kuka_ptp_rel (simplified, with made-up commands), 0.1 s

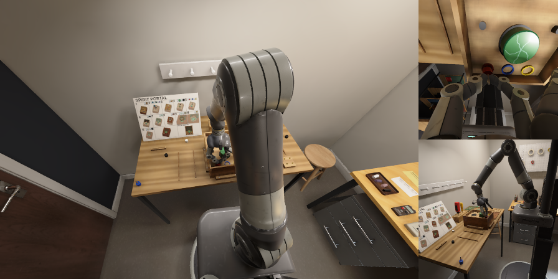R joints -25 21 -18 121 -9 65 70, 425 61 144, -28 -2 -96, 6 -100 1, 0, tips 0 -12 175, 30 126 156, 0 9 177, -30 127 155. Torso joints 859. Base. Head -5 50. Camera 16 150 823, 63 -6 -77, -9 -100 0

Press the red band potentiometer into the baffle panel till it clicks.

PTP_REL {A1 0.07, A2 0.26, A3 0.03, A4 -0.06, A5 0.14, A6 -0.20, A7 -0.03}
